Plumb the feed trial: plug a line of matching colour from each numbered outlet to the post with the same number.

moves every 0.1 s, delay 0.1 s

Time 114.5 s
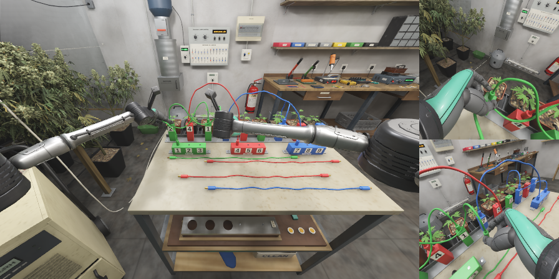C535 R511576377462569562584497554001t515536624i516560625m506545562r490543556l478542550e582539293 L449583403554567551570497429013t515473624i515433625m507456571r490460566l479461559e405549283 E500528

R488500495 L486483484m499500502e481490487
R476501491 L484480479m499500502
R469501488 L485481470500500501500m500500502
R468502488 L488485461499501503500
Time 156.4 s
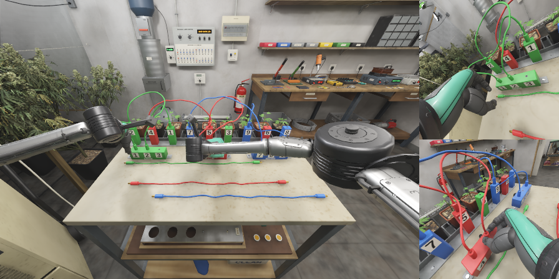C535 R500597372475571566594500535002t515534623i516555625m506545563r489543555l478542551e562543297 L426581349485598516545521413012t515473624i515434625m507456574r490460566l478461560e383543259 E500528

R501499500t501500500i500499500 L499502500499505504500
Rt500499500i500501500 L499503501499506504500
Rt500499500i500501500 L498503501499506505500
R500500500t501499499i500502499 L498504502498507505500
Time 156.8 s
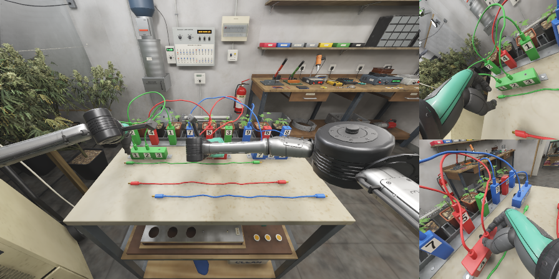C535 R500597372475571566594500535005t515531624i516557625m506545563r489543555l478542551e562543298 L425582350481597516539522410012t515473624i515434625m507456574r490460566l478461560e382543259 E500528

R500499499t501499500i500502500 L499504502498508506500
R502493493t500496500i499507500m500498503r500498504l501499503 L499504502498509506500
R505487486m500497505r500499504l500499503 L499504501498509506500
R508480480t500498500i499505500m500500505r500498507l501498506 L498504501498509506500
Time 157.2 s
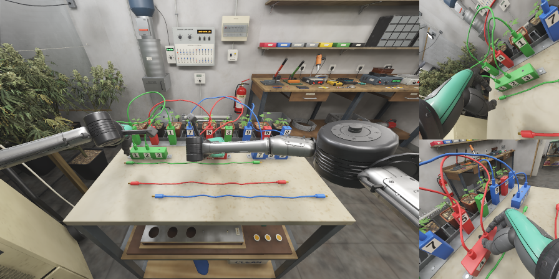C535 R501595370475571566594500535010t515528624i516562625m506544564r490542558l478541552e563542297 L424584351475596516526522406012t515473624i515434625m507456574r490460566l478461560e382543258 E500528

R511476478499499499500m500500504l500499504 L498505502498510507500e498497497
R513477478496496496500i500501500r500500504l500500503 L498505502498511507500
R515479479493493492500m500500502r500500502l500500502 L498505502498511507500
R519479478490491488500t500501501m500500502r500500502 L498505502498510507500
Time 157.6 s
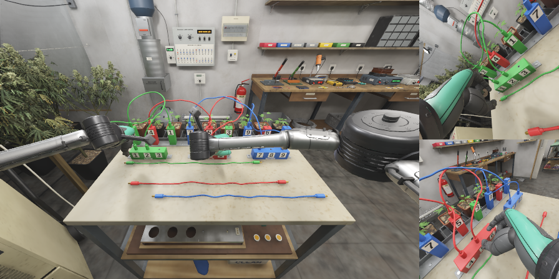C535 R505587363475572564593499538012t515527624i515565625m506543569r490541563l478540557e571536296 L423586351469594516512521403012t515473624i515434625m507456574r490460566l478461560e381542257 E500528

R522478477488489486500m500500502 L498505502498510508500
R525479482487487485500m500500502r500500502l501500501 L498505502498511508500
R526483489486486484500m500500502 L498505502498511507500
R522489496485486483500m500500502 L498505502498510507500
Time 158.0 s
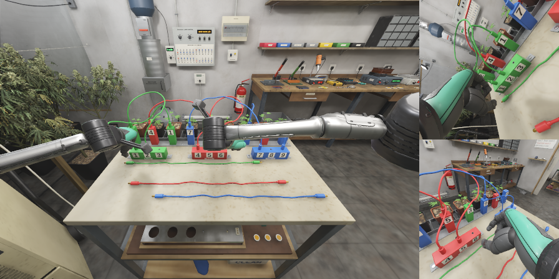C535 R515579353482587547583488554011t515528625i515566625m506543571r490541566l478540559e581528293 L422588353461590519493518402012t515473624i515434625m507456574r490460566l478461560e381543256 E500528

R515493500485485483500m500500502l500499501 L498506502498510507500
R511496503485485483500m500501502 L497506502498511507500
R511497505485486483500 L497506502498511507500
R512498506485486483500 L498505502498510507500
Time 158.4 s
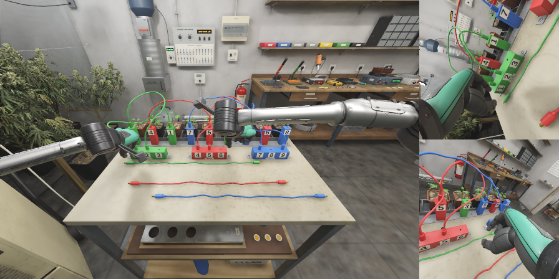C535 R522576352497597525566483573012t515528625i515566625m506543574r490541566l478539560e586522290 L421590354455586523477514404012t515473624i515434625m507456574r490460566l478461560e380543255 E500528

R513498507486485483500l501500500 L498505502498510508500
R513499508486485483500 L498505502498511508500
R513500508486485483500 L497506501498511507500
R512501508485485483500 L497506501498510507500
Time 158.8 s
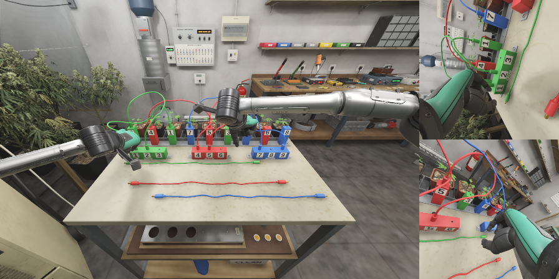C535 R528576355517598507546486588012t515528625i515566625m506543574r490541566l479539560e584519290 L420592355450582527462507408012t515473624i515434625m507456574r490460566l478461560e380543254 E500528

R512501508486485483500 L497505502498510507500
R511502507486485483500 L498505502498510507500
R511504506486486483500 L498505502498510507500
R509506505486486483500 L498505501498510507500
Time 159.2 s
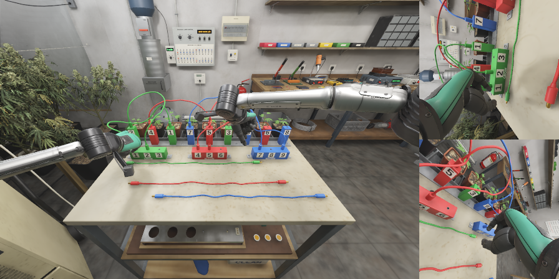C535 R534577357540591494524496597012t515528625i515566625m506543574r490541566l479539560e580518291 L418594356446578532449500414012t515473624i515434625m507456574r490460566l478461560e379543253 E500528

R510510504486486484500 L498504501498510507500
R513521504488487486500 L498504502498509506500
R517531504490490488500 L498504502498508506500
R516536502493492491500 L498504501498507505500
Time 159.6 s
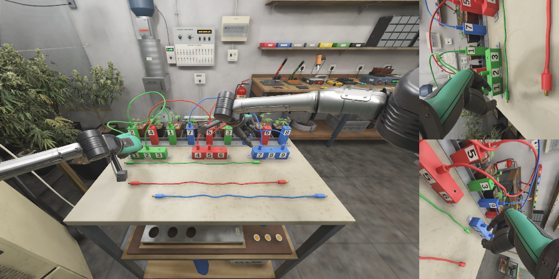C535 R539582359561578487507511599012t515528625i515566625m506543574r490541566l479539560e576519293 L417596357444574537438492422012t515473624i515434625m507456574r490460566l478461560e379543253 E500528

R512534499494494493500 L498504501499507505500
R508529498495495494500 L498503501499507504500
R506522498496496495500 L498503500499506504500e499496499
R503513499 L499501500
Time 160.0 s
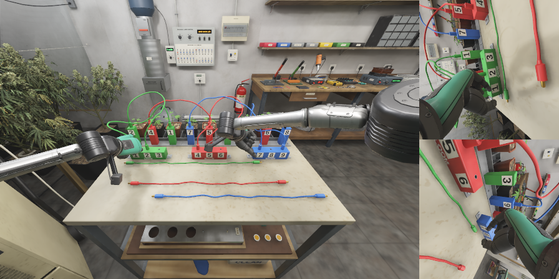C535 R544594359569571486501519598012t515528625i515566625m506543574r490541566l479539560e575524294 L417597357443571541432487428012t515473624i515434625m507456574r490460566l478461560e379543253 E500528

hold
hold
hold
R500499500500499500500
hold
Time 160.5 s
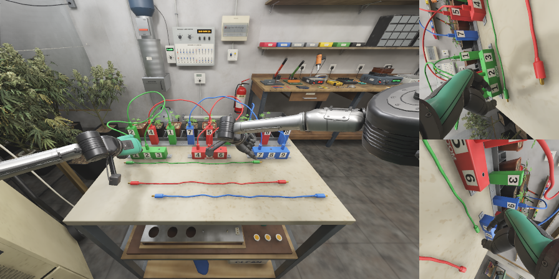C535 R545597359571569486499520598012t515528625i515566625m506543574r490541566l479539560e575526294 L416598357442570542430485430012t515473624i515434625m507456574r490460566l478461560e379542253 E500528

R500505499 L500501500499497500500
R498515496 L501504500499491501500
R498522496 L503507501499484501500
R499522497 L504510501499479501500
